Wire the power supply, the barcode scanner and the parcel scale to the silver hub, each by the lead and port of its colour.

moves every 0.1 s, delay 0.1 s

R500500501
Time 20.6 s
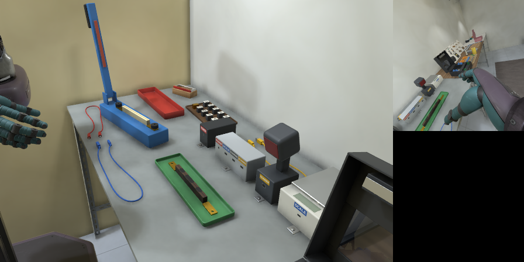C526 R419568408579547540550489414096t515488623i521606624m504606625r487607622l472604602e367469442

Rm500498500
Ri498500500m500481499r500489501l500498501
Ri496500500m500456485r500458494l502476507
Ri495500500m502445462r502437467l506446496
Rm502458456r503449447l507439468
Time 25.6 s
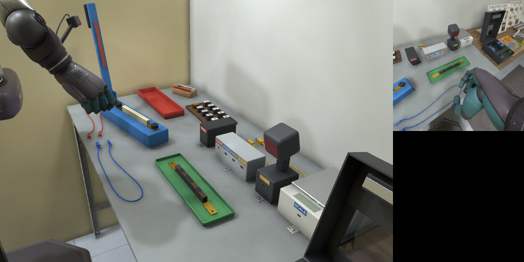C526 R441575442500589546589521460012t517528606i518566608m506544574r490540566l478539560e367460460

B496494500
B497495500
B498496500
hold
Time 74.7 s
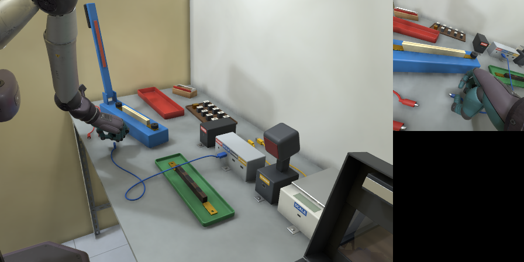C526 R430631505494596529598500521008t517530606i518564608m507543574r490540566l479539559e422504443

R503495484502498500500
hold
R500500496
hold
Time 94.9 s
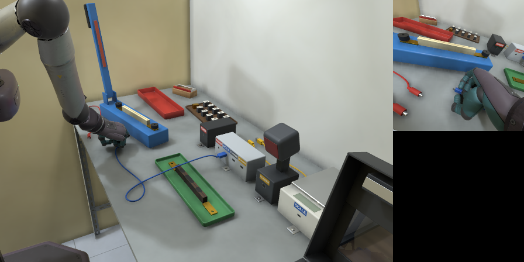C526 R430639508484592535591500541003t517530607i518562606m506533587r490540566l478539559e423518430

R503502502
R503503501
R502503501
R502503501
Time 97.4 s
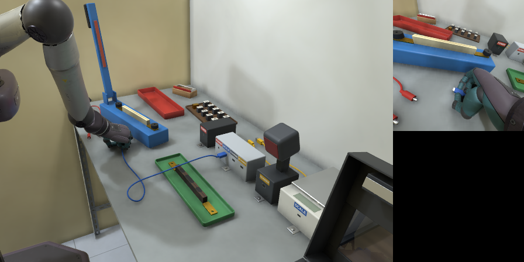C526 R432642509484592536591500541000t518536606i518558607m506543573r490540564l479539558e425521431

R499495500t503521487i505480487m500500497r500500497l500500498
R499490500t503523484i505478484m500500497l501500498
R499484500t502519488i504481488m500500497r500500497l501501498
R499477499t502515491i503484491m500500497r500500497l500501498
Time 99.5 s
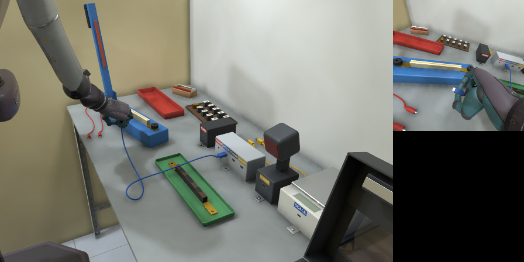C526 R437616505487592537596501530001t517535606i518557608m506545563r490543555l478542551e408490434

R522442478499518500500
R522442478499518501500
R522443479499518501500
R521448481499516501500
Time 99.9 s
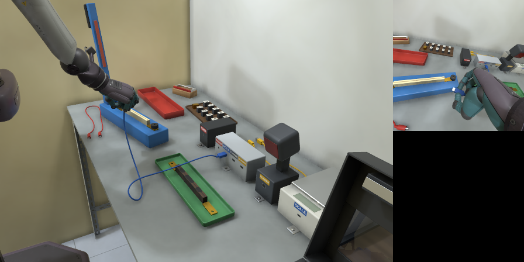C526 R446594497495593537600502507001t517535606i518557608m506545563r490543555l478542551e389472441

R517455484499513500500
R513466488499510500500
R509476491499507500500
R505487495
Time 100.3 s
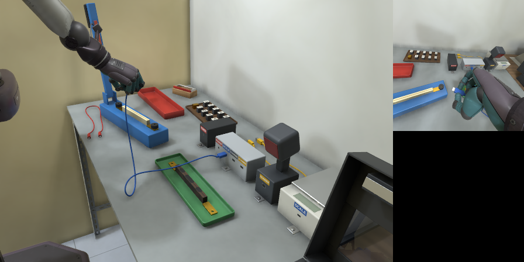C526 R451582493500593537600502494001t517535606i518557608m506545563r490543555l478542551e376464449

R502494497
hold
hold
hold
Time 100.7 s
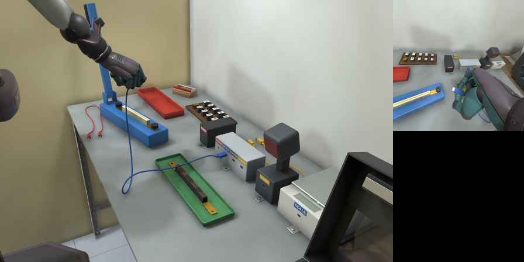C526 R452580492500593536600503492001t517535606i519557608m506545563r490543555l478542551e375463450

hold
hold
hold
R499500499
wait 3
R500500500
B502495500
B505486500
B509475500
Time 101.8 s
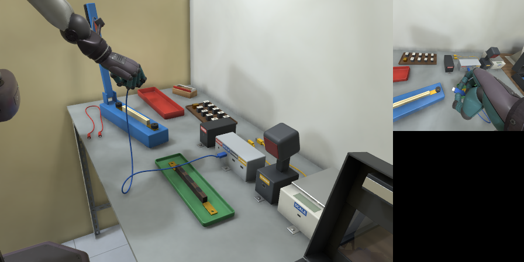C526 R453580491500593536600503492001t517535606i519557608m506545563r490543555l478542551e377463448

B513465500
B516455500
B519447500
B521441500
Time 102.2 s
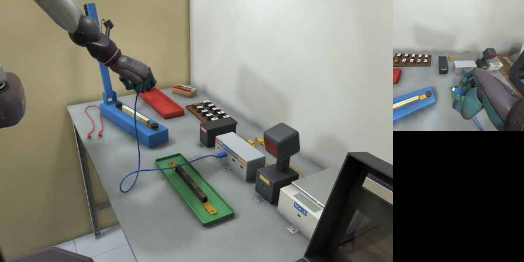C526 R465580480500593536600503492001t517535606i519557608m506545563r490543555l478542551e390463435

B522438499
B523435499
B523434500
B523436500
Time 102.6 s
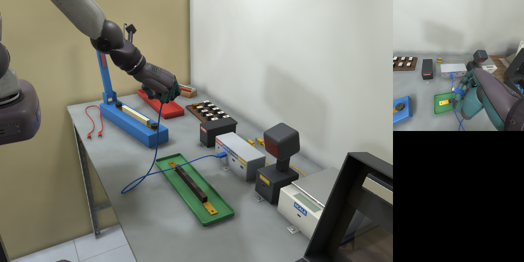C526 R487581457500593536600503492001t517535606i519557608m506545563r490543555l478542551e410463415

B522439500
B520443501
Rt502511495i502489493 B518448502
R496498487 B514458499
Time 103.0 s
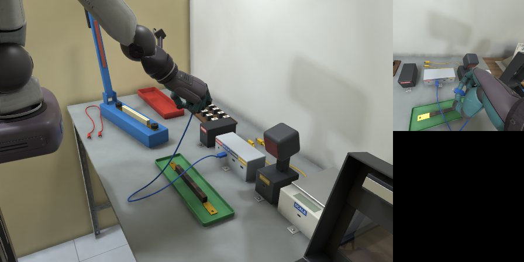C526 R504581443500593536600503492001t517535606i518557608m506545563r490543555l478542551e427463395

B511468499
B508480499
B504491500
hold
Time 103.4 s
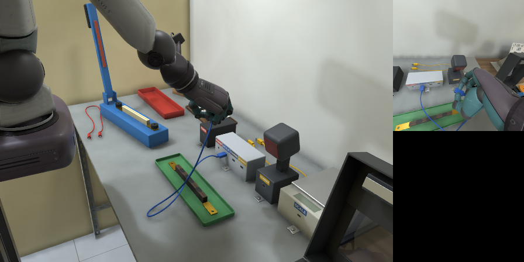C526 R513580432500593536600503492001t518535606i518557607m506545563r490543555l478542551e434463388

hold
R498500495
hold
hold
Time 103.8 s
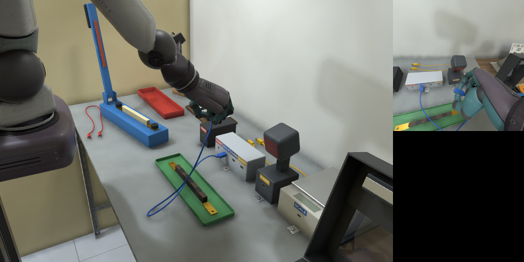C526 R512580433501593536600503492001t518535606i519557607m506545563r490543555l478542551e434463387

hold
hold
R502500493500503500500
R507500488500507501500
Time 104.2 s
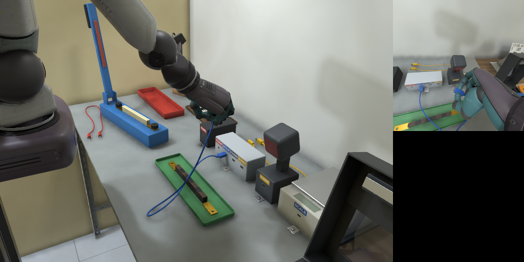C526 R513581432501593536600503490001t518535606i519557607m506545563r490543555l478542551e434463388

R516500481500513501500
R523500475500518502500
R527500472499522502500
R528501470499523502500
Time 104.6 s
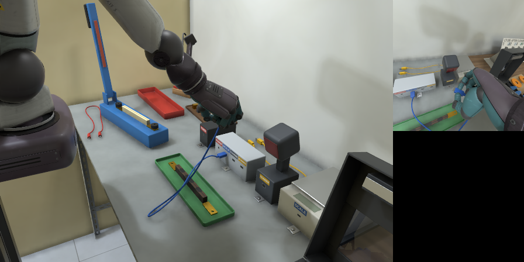C526 R521581425506594535595505470001t518535606i519557607m506545563r490543555l478542551e437462396

R529502470499524501500t502513493i503486492
R532505468499525501500t502516491i503484490
R534510466499526501500t502520488i504481487
R536516465499527502500t503522486i505480485
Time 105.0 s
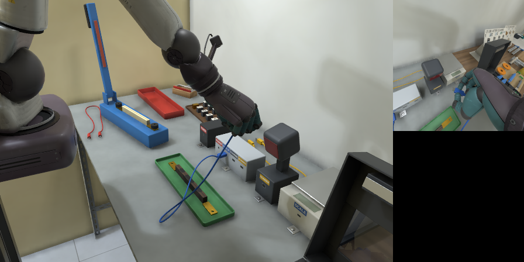C526 R532582416514594532583507445000t518535606i519557607m506545563r490543555l478542551e443464413

R536522465499527502500t504524484i505478483
R536527466499527502500
R535531467499526502500i505479484
R532535469499524502500t503524484
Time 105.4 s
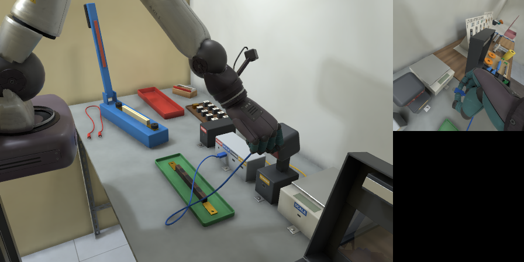C526 R543589407519594527565508425000t518535606i519556607m506545563r490543555l478542551e456475433

R528539472499521501500
R521546478499517501500t503522485i505479485
R515552483499512501500t503520487i504481487
R509557490500508501500t502516491i503485491m500501499
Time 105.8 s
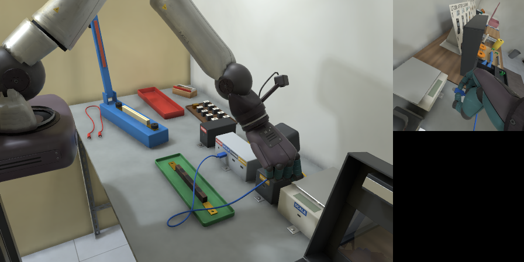C526 R552606399523595521547508412000t518535606i519557607m506545563r490543555l478542551e470492444

R506559495500504500500t502512494i503488493
R505557499t502511495i502489494
R506553502t502512494i503488493
R507545503
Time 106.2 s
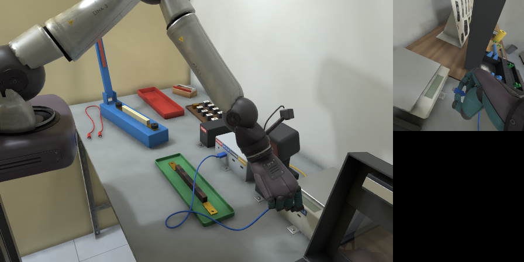C526 R555622399523595521545509411002t518535606i519557607m506546562r490543555l478542551e479505444

R508537504t501511494i502489494
R507526502
R506518501m500500501
R503510500
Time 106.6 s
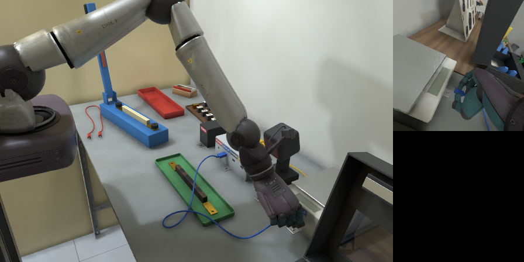C526 R558633400523595521545508411002t518535606i519557608m506546562r490543555l478542551e483514445

hold
hold
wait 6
R498501497
R498502496
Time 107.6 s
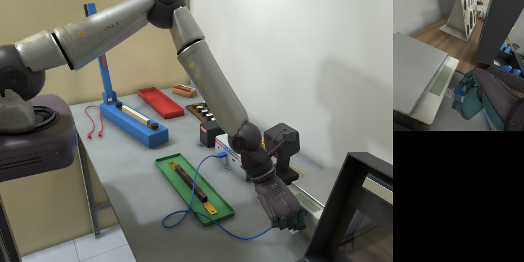C526 R558633401523595521545508411002t518535606i519557608m506546563r490543555l478542551e483515445

hold
hold
hold
R501501499
R503501500
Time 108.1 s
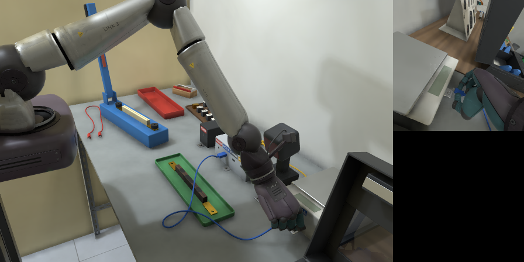C526 R558633400523595521545508411002t518535606i519557608m506546563r490543555l478542551e483516445

R505501501
R505501501
R504501501
R503500500
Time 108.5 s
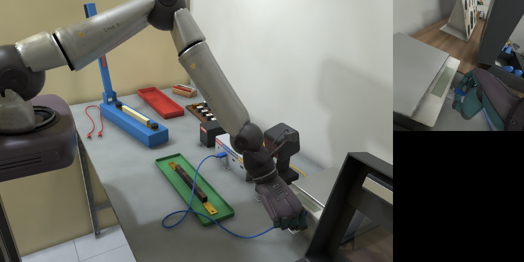C526 R560633401523595521545508411002t518535606i519557608m506546563r490543555l478542551e483517446

R502501500
R502501500
R502501500
R502500499
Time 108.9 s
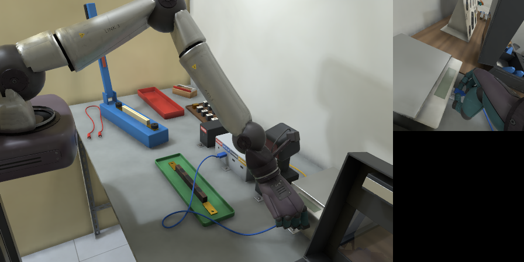C526 R561634402523595521545508411002t518535606i519557608m506546563r490543555l478542551e483518447

R502500499
R502500499t502514493i503487491
R502500500t503516491i504485489
Rt503519490i504483488
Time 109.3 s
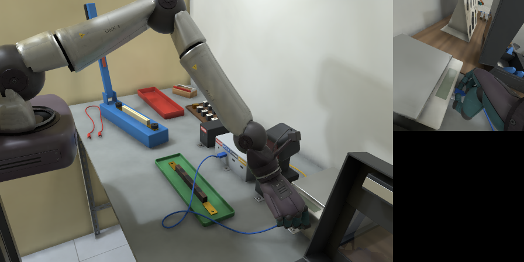C526 R561633402523595521544509411002t517535606i519557607m506546563r490543555l478542551e483519447

R502499501t504521487i505481486
Rt504523485i505479484
R503499501t505524484i505478483
R503500501t505523485
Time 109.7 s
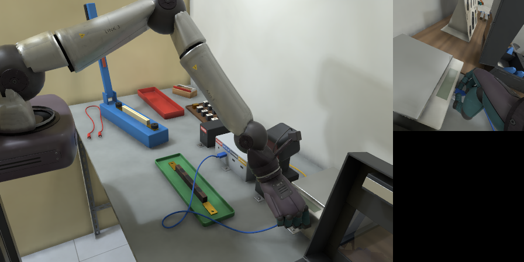C526 R561633402523595521544509411001t516535606i519557607m506546563r490543555l478542551e483519448

hold
hold
R501499500
R500499499
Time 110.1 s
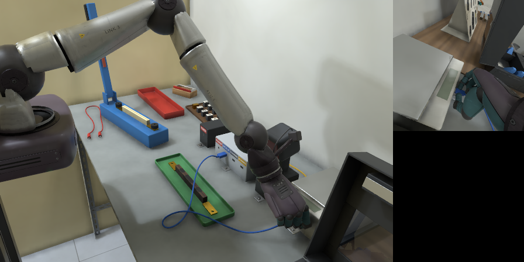C526 R562633402523595520544508411001t516536606i519557607m506546563r490543555l478542551e483520448

hold
hold
hold
hold
hold
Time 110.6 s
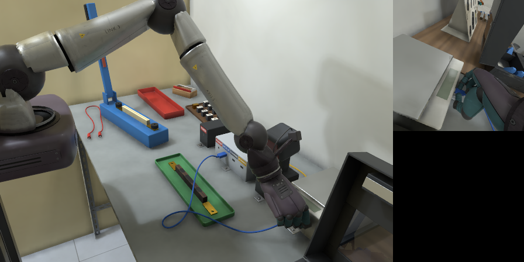C526 R561633402523595521544509411001t516536606i519557607m506546563r490543555l478542551e483519448

Rt503513494i502488493
Rt499500500i500499500
Rt500498500i500502500
Rt500495501i498503499
R500501499t501496500i499503499
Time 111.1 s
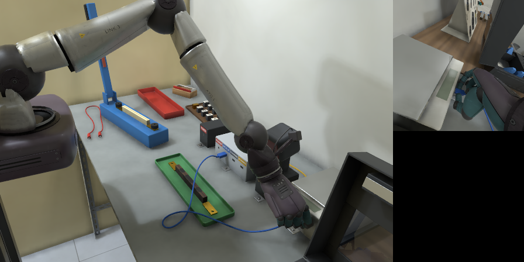C526 R562633403523595521544509411004t515534606i519559608m506546563r490543555l478542551e483519448

hold
Rt501500499i499502500m500499503r500498502l500498502
Rt501500500m500498507r500499503l500499503
R495501496i499501500m500498507r500498507l501498506
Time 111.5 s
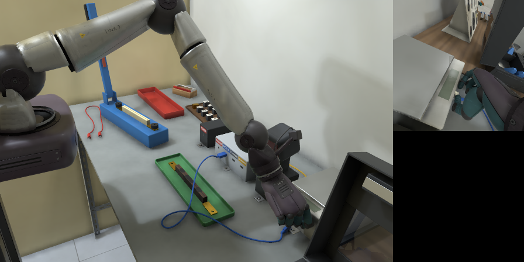C526 R562633403523595521545508411008t517531606i518562607m506544566r490542557l478541552e483519448

R490501493500499499500m500499507l500500504
R486502490500498498500m500500505r500499503l500499502
R483502488500498497500m500500502r500500502l500500502
R485502490500498498500m500500502r500500502
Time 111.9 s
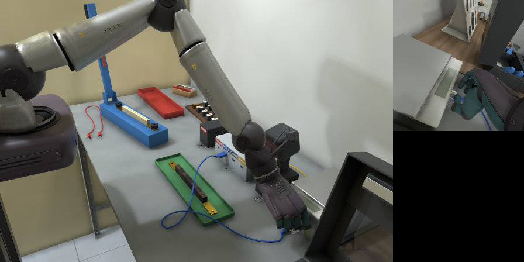C526 R559633401524595521546508411008t517531606i518563607m506543573r490541562l478540556e484515443

R490502493
Rr500500502l500500501
Rr500500502
Rl501500501
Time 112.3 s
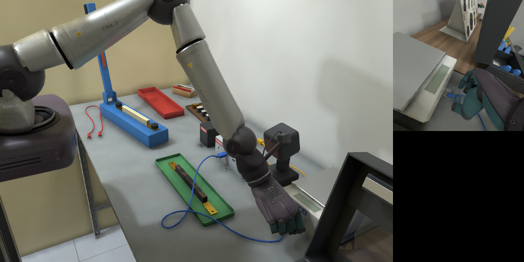C526 R556634399525594521547507412007t517531606i518563607m506543574r490540565l478540558e484513440

hold
Rt501505500i501495500l501499501
R499501498501500500500
R499501498501500499500
Rt500502500i500495500
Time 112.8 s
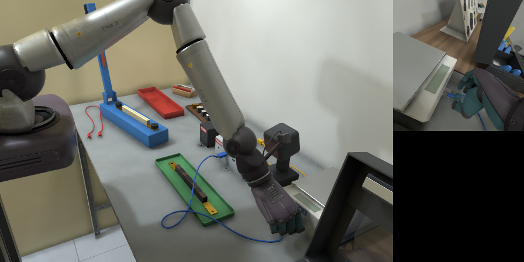C526 R557634399525594521547507412001t518535606i519558608m506543574r490540566l479539559e485512439

hold
R498501499t499501500i500495500
R498501500t500502500i501495500
R500501501t500503500
